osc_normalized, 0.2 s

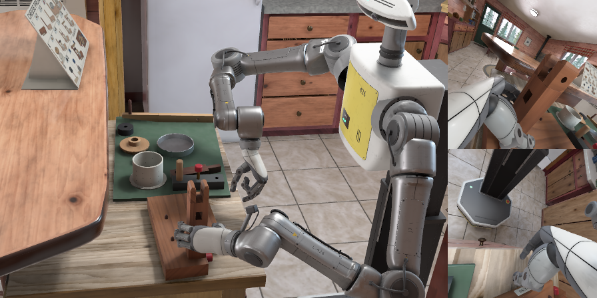R 437 -33 74, 53 2 -85, -69 59 -42, 17, tips 15 27 134, 17 74 135, 7 47 80, -11 44 71. L 598 190 137, 5 -90 -42, -100 -5 -1, 72, tips 11 -7 134, 25 -95 135, 6 -95 135, -12 -96 131. Base. Camera 812 1472 1163, -18 -84 -52, -98 18 5

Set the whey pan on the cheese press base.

[0.024, -0.256, 0.047, -0.086, 0.066, 0.197, 0.67, 0.000, 0.000, 0.000, 0.000, 0.000, 0.000, 0.000, 0.000, 0.000, 0.000, 0.000, 0.000, -0.001, -0.003, 0.001, 0.000, 0.000, 0.000, -0.39, 0.000, 0.000, 0.000, 0.000, 0.000, 0.000, 0.000, 0.000, 0.000, 0.000, 0.000, 0.000, 0.000, 0.000, 0.000]
